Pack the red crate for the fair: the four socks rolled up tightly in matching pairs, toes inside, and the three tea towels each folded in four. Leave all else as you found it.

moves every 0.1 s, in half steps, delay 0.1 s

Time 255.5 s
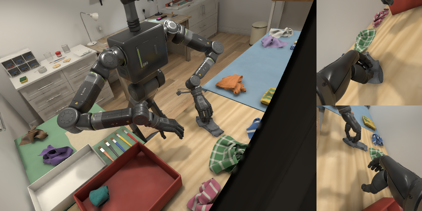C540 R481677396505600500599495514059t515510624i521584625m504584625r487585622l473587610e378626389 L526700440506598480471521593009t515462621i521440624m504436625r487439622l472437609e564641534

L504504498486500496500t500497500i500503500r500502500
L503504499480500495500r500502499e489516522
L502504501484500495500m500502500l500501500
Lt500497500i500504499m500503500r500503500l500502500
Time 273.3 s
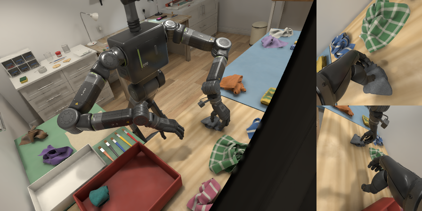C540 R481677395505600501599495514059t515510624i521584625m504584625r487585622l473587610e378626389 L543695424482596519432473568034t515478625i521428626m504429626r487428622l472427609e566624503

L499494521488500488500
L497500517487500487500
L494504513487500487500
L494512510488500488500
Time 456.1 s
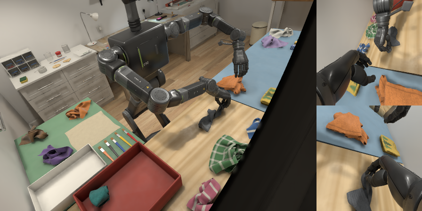C540 R560697462499600502596500527000t515543622i521556625m504554624r487551622l472552609e471632411 L588664492499600493512507599035t515478625i521428625m504428626r487427622l472426609e558600585

R505514496
R500504500498502499500
R498498499
hold
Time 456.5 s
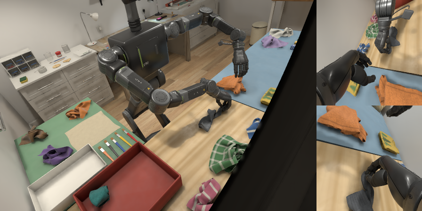C540 R561700461500600499597500523000t515543622i521556625m504554624r487551622l472552609e471637414 L588664492499600493512507599035t515478625i521428625m504428626r487427622l472426609e558600585

hold
hold
hold
R499498497
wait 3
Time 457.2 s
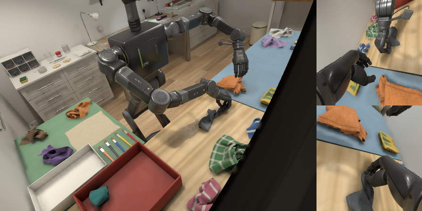C540 R561700461500600499597500523000t515543622i521556625m504553624r487551622l472552609e471637414 L588664492499600493512507599035t515478625i521428625m504428626r487427622l472426609e558600585

hold
hold
Rt502510496m500497499
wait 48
Ri500491497
hold
Rr500499500
hold
hold
hold
R499500495502506497500
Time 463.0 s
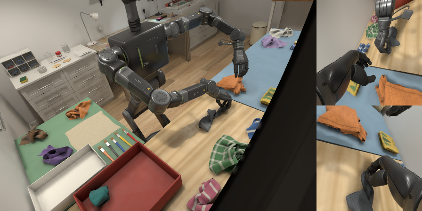C540 R561700461500600499597500523000t515545621i522552624m504554624r487550622l472552609e471637414 L588664492499600493512507599035t515478625i521428625m504428626r487427622l472426609e558600585

R501502487501510494500
R503504483501512494500
R505504484501512494500
R503506483501514494500
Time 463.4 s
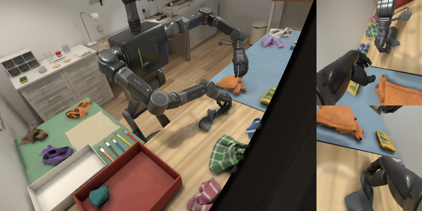C540 R562700459503600500598497517000t515545621i522553624m504554624r487550622l472552609e470638414 L588664492499600493512507599035t515478625i521428625m504428626r487427622l472426609e558600585

R502504485501512494500t501508497
R501500491500508496500t501503499i499498499m501500500r500503500l500503500
Rt500493502i500505501m500505501r500508500l500507500
Rt500487503i500510501m500509501r500510500l500510500
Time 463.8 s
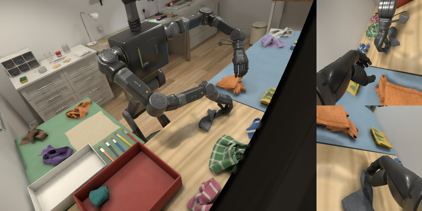C540 R563701456507600501599493509000t515545621i521553625m504554624r487550622l472553609e468641414 L588664492499600493512507599035t515478625i521428625m504428626r487427622l472426609e558600585

Rt500485503m500509501l500507500
Rt500490501r500507500l500507500
Rt500496500m500502500r500505500l500505500
hold
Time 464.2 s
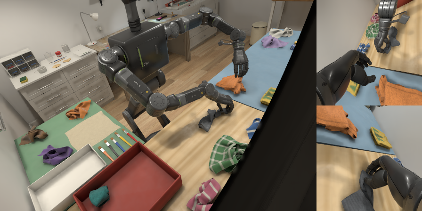C540 R563702456507600500599493508017t515531624i521562626m504563625r487560622l472562609e468641414 L588664492499600493512507599035t515478625i521428625m504428626r487427622l472426609e558600585

Rt500498501i500502500m500502500r500503500l500503500
Rt500497501i499503500m500503500r500503500l500503500
R498496499t500497500
Ri500502500
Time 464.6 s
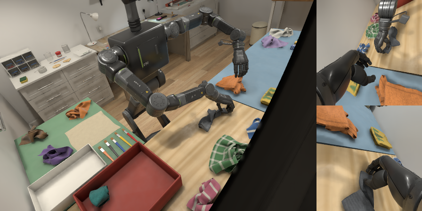C540 R563701456507600500599493509022t515528625i521565626m504566625r487566621l472568609e468641414 L588664492499600493512507599035t515478625i521428625m504428626r487427622l472426609e558600585

Rr500501500
hold
Rt500498500i500503500m500502500r500503500l500503500
Rt500497500m500503500
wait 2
R496494500t500498500i500502500m500502500r500502500l500503500
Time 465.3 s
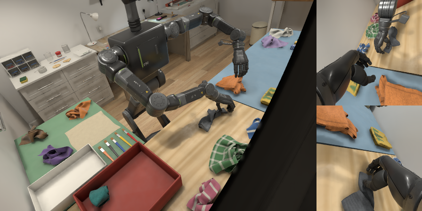C540 R563701456507600500599493509029t515525624i521569626m504569625r487569622l472571609e468641414 L588664492499600493512507599035t515478625i521428625m504428626r487427622l472426609e558600585

R496484500500496500500t500497500i500503500m500503500r500503500l500504500
R496472500500494500500i500503500r500503500
R494462499500492500500
R491456499500490500500t500498500i500502500m500502500r500502500l501501500
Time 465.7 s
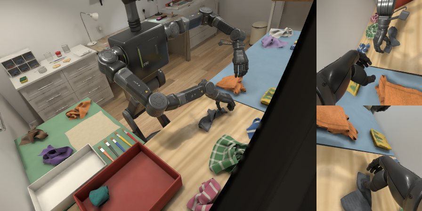C540 R562698456507600500599493511035t515522624i521572626m504572625r487572622l472575609e468639412 L588664492499600493512507599035t515478625i521428625m504428626r487427622l472426609e558600585

R482460503500482500500
R474464508500474500500m500501500
R464470513500470500500e492470470
R457472516500468500500
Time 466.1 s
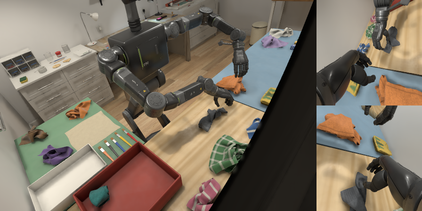C540 R559690457507600501596493526038t515521624i521573626m504574625r487574622l473576609e467635407 L588664492499600493512507599035t515478625i521428625m504428626r487427622l472426609e558600585

R455482517500466500500
R453490516502468501500
R456500511502470501500
R461510507500474500500
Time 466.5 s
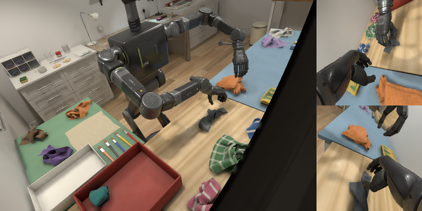C540 R549687461507600503587493548038t515521624i521573626m504573625r487574622l473576609e463630401 L588664492499600493512507599035t515478625i521428625m504428626r487427622l472426609e558600585

R467514504500478500500
R474512501500484500500
R486506501
hold
